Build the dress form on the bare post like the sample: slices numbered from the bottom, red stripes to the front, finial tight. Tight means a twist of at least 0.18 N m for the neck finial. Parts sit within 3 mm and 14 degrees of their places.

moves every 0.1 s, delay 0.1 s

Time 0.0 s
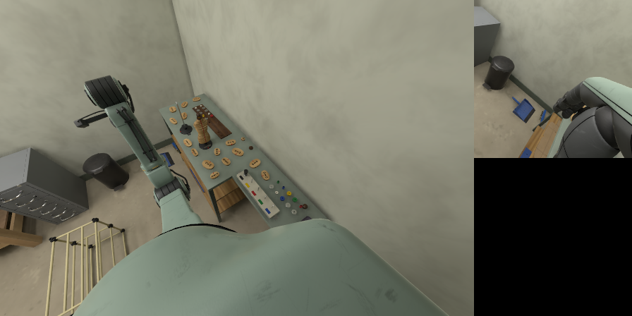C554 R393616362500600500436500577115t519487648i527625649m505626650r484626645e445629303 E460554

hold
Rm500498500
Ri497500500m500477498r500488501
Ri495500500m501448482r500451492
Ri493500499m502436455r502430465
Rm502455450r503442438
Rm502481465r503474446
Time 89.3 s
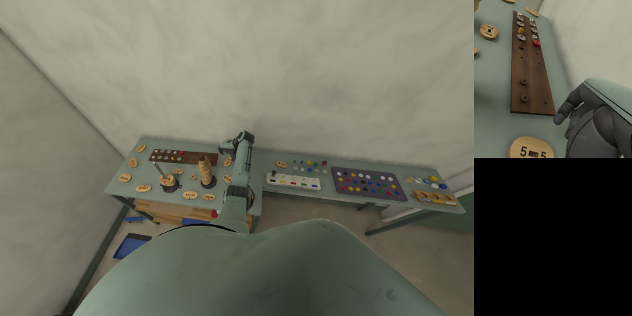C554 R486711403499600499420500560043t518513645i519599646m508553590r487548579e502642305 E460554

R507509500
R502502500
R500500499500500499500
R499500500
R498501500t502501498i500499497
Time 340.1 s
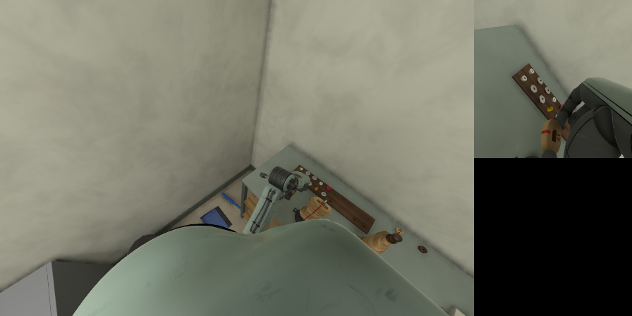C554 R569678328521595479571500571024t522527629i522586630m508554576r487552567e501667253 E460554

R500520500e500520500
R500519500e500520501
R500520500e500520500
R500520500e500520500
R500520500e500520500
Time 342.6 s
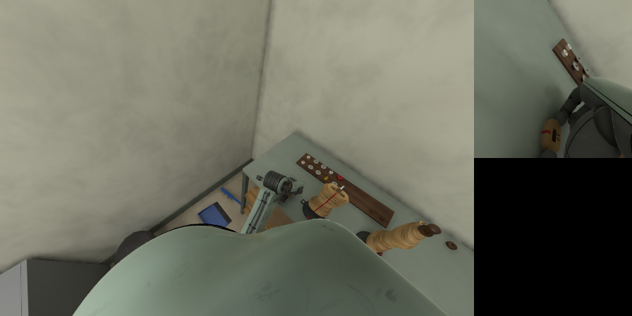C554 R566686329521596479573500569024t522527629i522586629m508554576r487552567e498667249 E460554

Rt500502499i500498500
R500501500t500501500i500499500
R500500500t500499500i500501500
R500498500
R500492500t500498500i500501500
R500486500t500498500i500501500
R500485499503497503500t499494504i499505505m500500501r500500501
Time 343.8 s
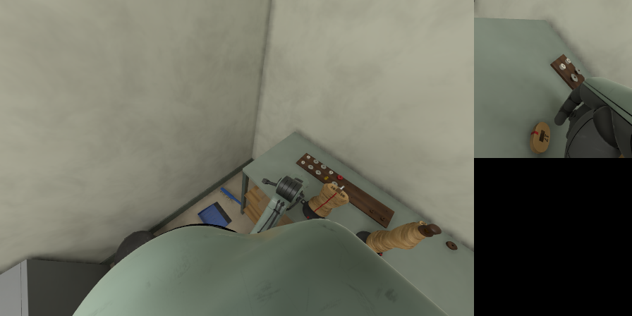C554 R565679327506600495559500581038t519517639i520595640m508553586r487550575e500667247 E460554

R499496497506490509500t501500500i500501500m500499504r500498505
R499498498505493507500
R499499499m500500501
hold
R500500500500500500500
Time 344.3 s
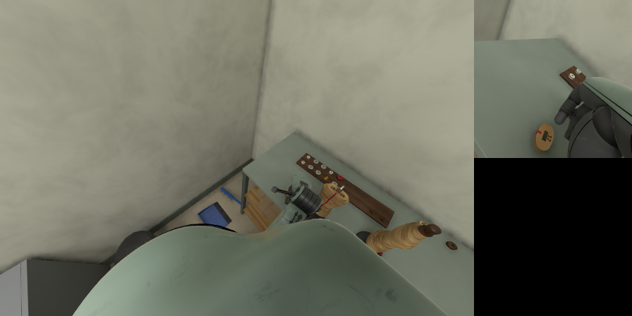C554 R564677327496600503549500587038t520517639i520596640m508552590r487548580e502666247 E460554

hold
R501501501t500502497i500498497
R502504504500499500500t500502500i500498500
R503508507500498500500t500505499i500495499m500500498r500501498
R503512508t500501499i500500499m499500500r500501500
R502513506500499500500t500502499i500498499m500500499r500500499
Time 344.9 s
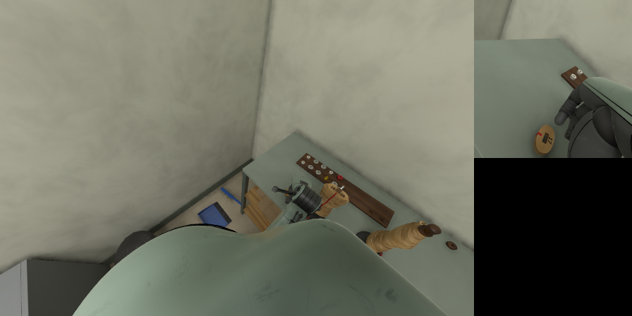C554 R565680329496600503548500588033t520520637i520592639m508553589r487549579e502666248 E460554

R501513503t500503499i500496499m500500496r500500497
R500512501t501504499i501495499
R500507500500500500500m500500496r500500496
Rt500497500i499504500m500500504r500500503
Rt501500500i500502500m500500503r500500503
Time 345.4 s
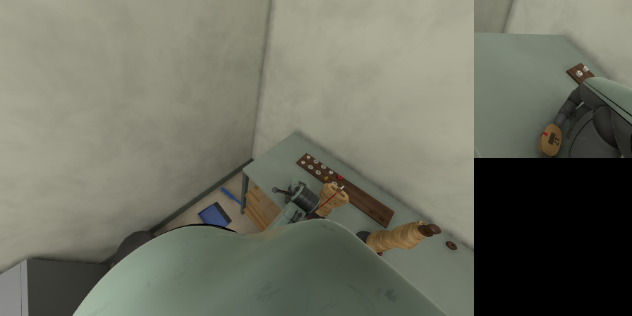C554 R565685330495600502547500588028t520523635i521588637m508553584r487549575e502666248 E460554

Rt500502499i500500499m500500498r500501499
R500503500m500500496r500500496
R500505500t500504499i500498499m500500496
R500506500t501503499i501498499m500500496r500500497
R499507500t501503499r500501497
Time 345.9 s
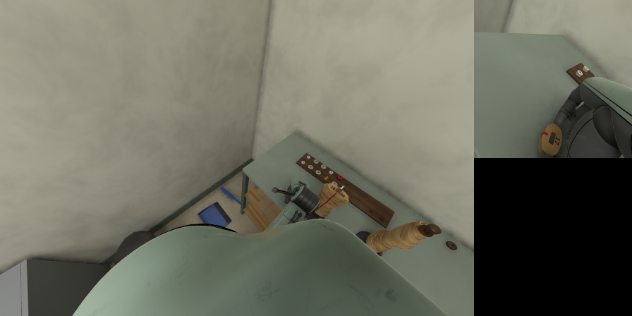C554 R565685331496600503547500588027t520524633i521588635m508553583r487549574e502666247 E460554

R499507500i500498499m500500496r500501497
R499507500t501502499i500498499m501500497r500501497
R499507500i500498499m501500497r500501497
Rt500502499i500498499m500501497r500501497
R499505499
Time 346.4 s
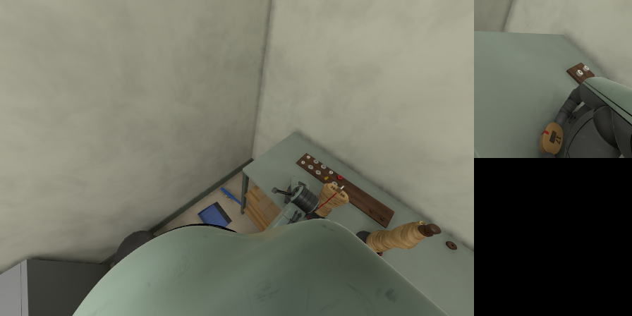C554 R565686331496600503547499588026t521525631i522587633m509553577r487550569e501666247 E460554

Rt500503499i500498499r500501499
R499502500
R498495500
R495486500499499500500t502507497i501494497
R482483502500495500500
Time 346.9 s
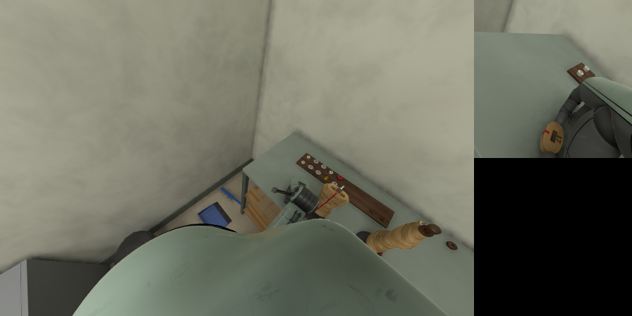C554 R564683330496600502547500588025t521526630i522587631m508554576r487552568e502666248 E460554

R466485505500490500500
R453489507500487500500t500505498
R446491508500486500500
R443492508500485501500
R442490508500485501500
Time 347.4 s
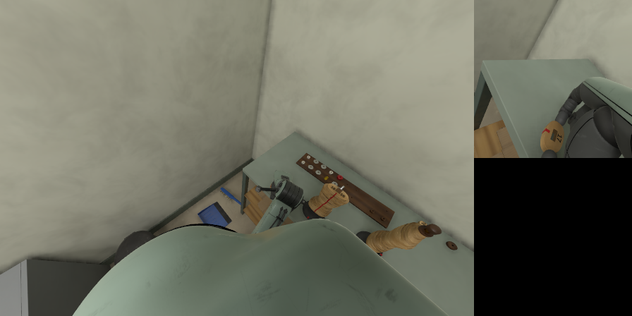C554 R539677334496600501525500597024t522527629i522586630m508554576r487552568e497667244 E460554

R442490508500485501500
R443489508500485501500
R443489507500485502500
R442489507500484502500
R442489507500484501500
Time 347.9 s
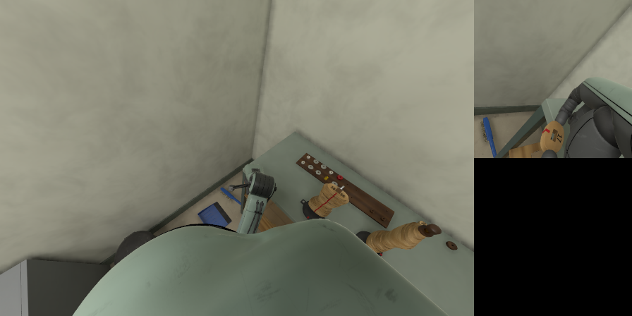C554 R508671337496600500497500600024t522527629i522586630m508554576r487552568e494667243 E460554

R442489508500485501500
R443489508500485502500
R443489508500485502500
R442489509500485501500
R443489509500485501500
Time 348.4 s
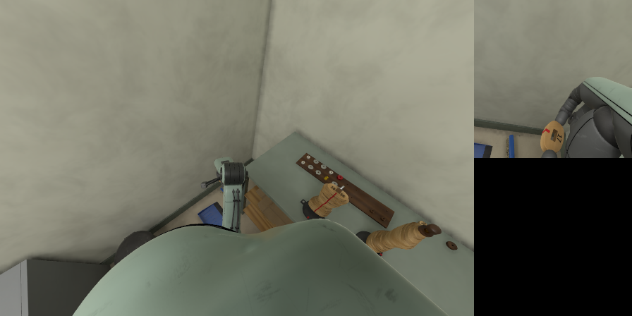C554 R476665341496600498469501595024t522527629i522586630m508554576r487552568e493666252 E460554

R446490508500486502500
R451491508500487502500
R463493506500490501500
R476495504500494501500
R489497502
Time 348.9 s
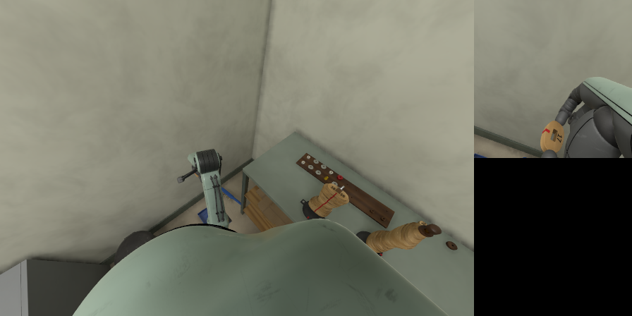C554 R454661344497600497450501587024t522527629i522586630m508554576r487552568e488664263 E460554

R497498501
hold
R500500500
hold
B497500501
B491500501
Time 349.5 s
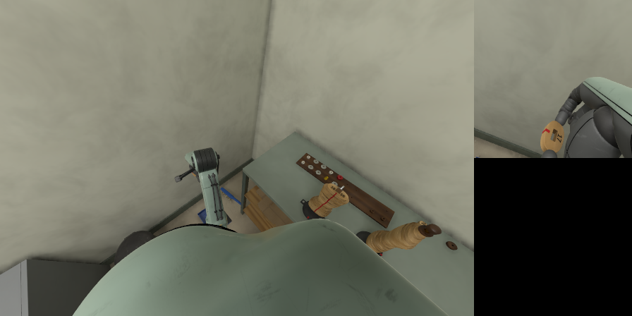C554 R453661344496600497450501587024t522527629i522586630m508554576r487552568e488664263 E460554

B485500500
B479500500
B473500500
B468500500
B463500500
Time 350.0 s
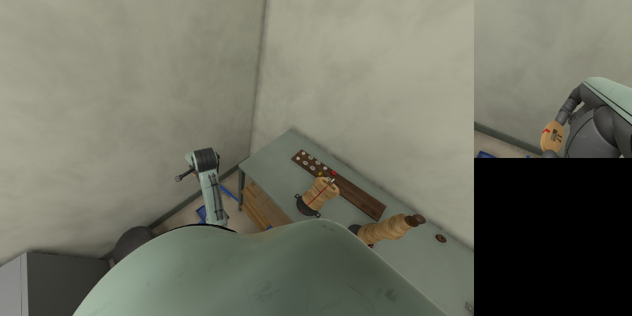C554 R453661344496600497450501587024t522527629i522586630m508554576r487552568e488664263 E460554

B458500501
B453500501
B449500501
B445500501
B442500501
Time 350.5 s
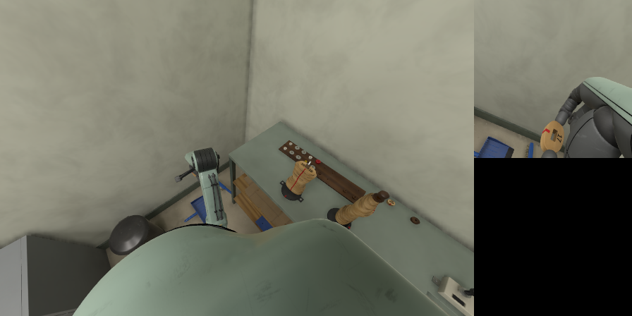C554 R453661344496600497450501587024t522527629i522586630m508554576r487552568e488664263 E460554

B440500500
B438500500
B437500501
B436500501
B435500501
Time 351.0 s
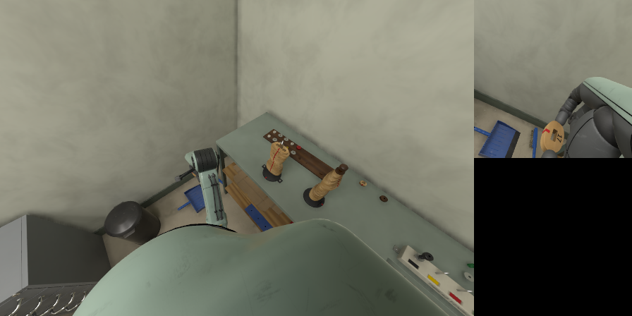C554 R453661344496600497450500587024t522527629i522586630m508554576r487552568e488664263 E460554

B435500501
B437500501
B439500500
B440500500
B443500501
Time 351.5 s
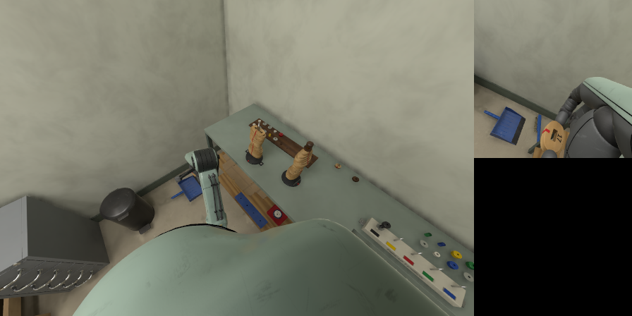C554 R453661344496600497450500587024t522527629i522586630m508554576r487552568e488664263 E460554

B446500501
B450500501
B454500500
B458500500
B463500500
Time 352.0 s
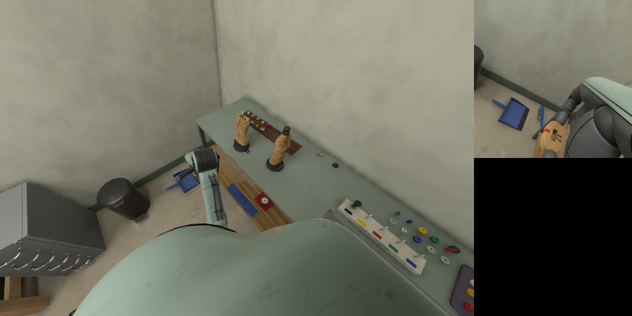C554 R453661345496600497450500587024t522527629i522586630m508554576r487552568e488664263 E460554

B469500500
B474500500
B480500501
B486500501
B492500500
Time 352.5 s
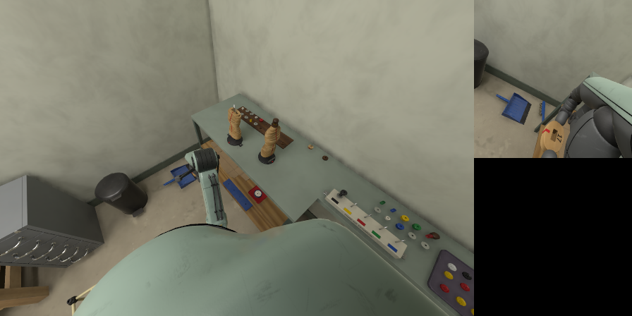C554 R453661345495600497450500587024t522527629i522586630m508554576r487552568e488664263 E460554

hold
B500500496
B501500491
B500500486
B500500482
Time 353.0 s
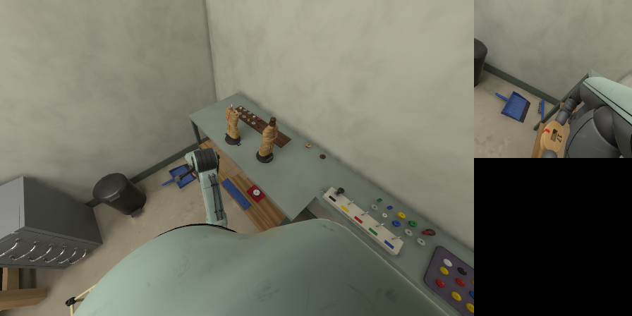C554 R453661344496600497450500587024t522527629i522586630m508554576r487552568e488664263 E460554

B500500478
Rt499505499i501494498 B500500473
B500500468
R501500500 B500500464
B500500461
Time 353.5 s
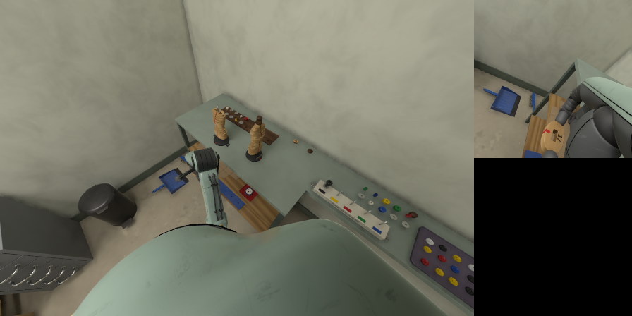C554 R453661344496600497450500587024t521527629i522586630m508554576r487552568e488664263 E460554

B500500457
B500500453
B500500449
B500500446
B500500444
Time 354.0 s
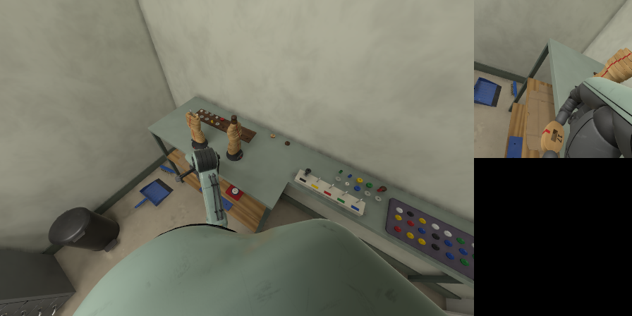C554 R453661344496600497450500587024t521527629i522586630m508554576r487552568e488664263 E460554

R501500501 B500500441
B500500438
B500500436
B500500435
B500500433
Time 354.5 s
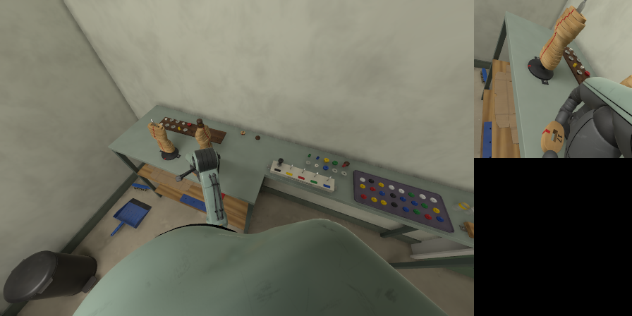C554 R453661345496600497450500587024t521527629i522586630m508554576r487552568e488664263 E460554

B500500431
B500500430
B500500430
B500500430
B500500430
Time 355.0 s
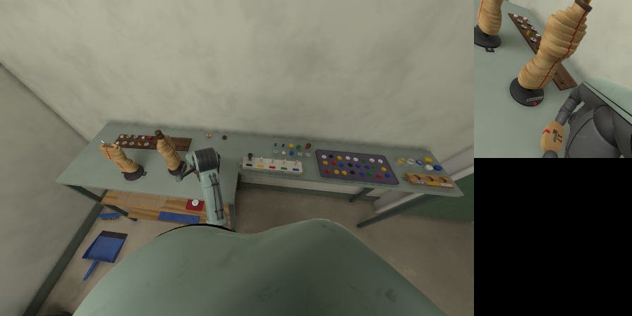C554 R453661345496600497450500587024t521527629i522586630m508554576r487552568e488664263 E460554

B500500430
B500500431
B500500432
B500500433
B500500435
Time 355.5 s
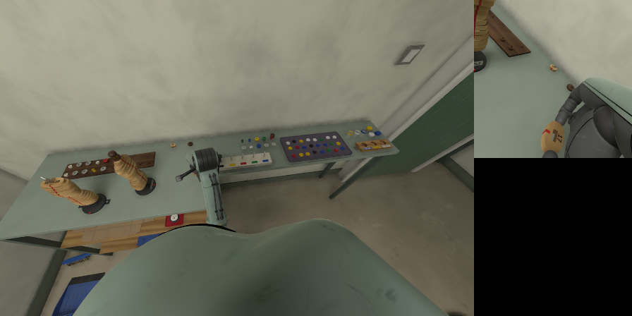C554 R453661345495600497450500587024t521527629i522586630m508554576r487552568e488664263 E460554

B500500437
B500500439
B500500441
B500500444
B500500448
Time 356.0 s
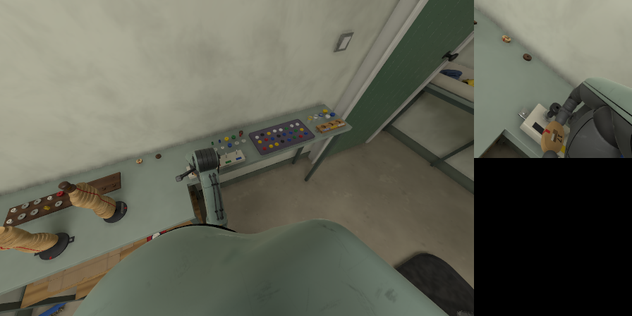C554 R453661345495600497450500587024t521527629i522586630m508554576r487552568e488664263 E460554

B500500451
R499500499 B500500454
B500500458
B500500462
B500500466
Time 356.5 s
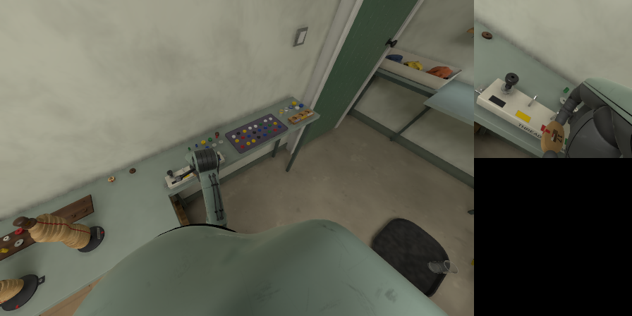C554 R453661345496600497450500587024t521527629i522586630m508554576r487552568e488664263 E460554

B500500470
Rt502505499i501494499 B500500475
B500500480
B500500484
R499500500 B500500488
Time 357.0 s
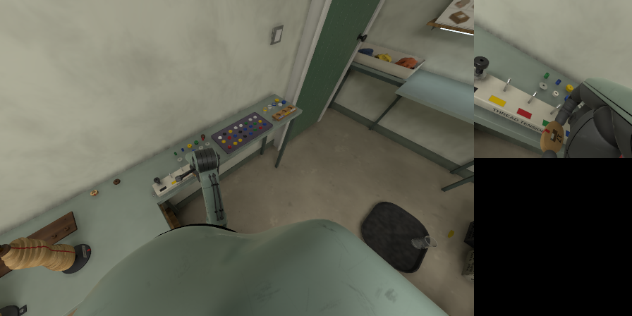C554 R453661345495600497450500587024t522526629i522586631m508554576r487552568e488664263 E460554

B500500493
hold
hold
hold
E509500
E528500
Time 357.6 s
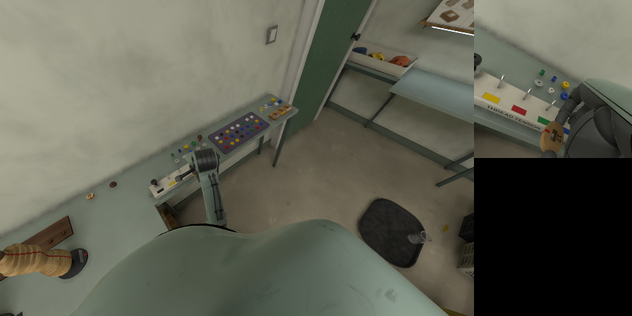C554 R454661345496600497451500587024t522526629i522586631m508554576r487552568e488664263 E461554

E556501
E586501
E614502
E637502
E653502
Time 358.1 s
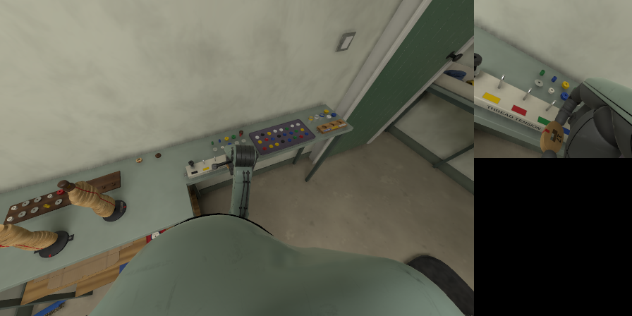C554 R511661354495600499496500600024t522526629i522586631m508554576r487552568e505664265 E488554

E661502
E661503
E654503
E638502
E615501
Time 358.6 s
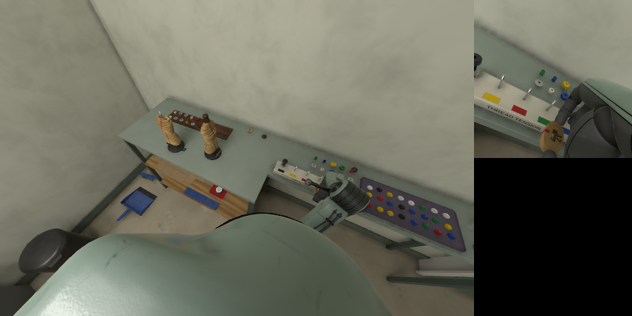C555 R601661304496600504573500569024t522526629i522586631m508554576r487552568e530664251 E537555

E587501
E555501
hold
hold
hold
